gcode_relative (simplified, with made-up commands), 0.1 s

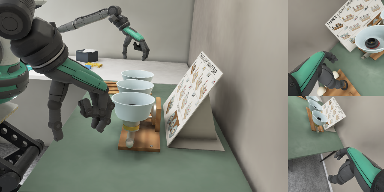R 424 -441 232, 1 -1 -100, 74 67 0, 62, tips 14 8 124, 23 85 125, 6 85 126, -10 40 66, -22 39 60. L 481 466 194, 0 -1 -100, -99 16 0, 70, tips 15 -4 124, 24 -89 126, 6 -90 126, -10 -41 66, -21 -39 60. Base. Camera 534 -945 457, 0 95 -30, 100 2 6

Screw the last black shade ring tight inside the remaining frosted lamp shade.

T1 G91 G1 X0.0 Y0.0 Z0.0 A0.0 B0.0 C0.0 S61.8
T2 G91 G1 X-1.0 Y13.3 Z-4.1 A-0.1 B0.4 C7.9 S70.4
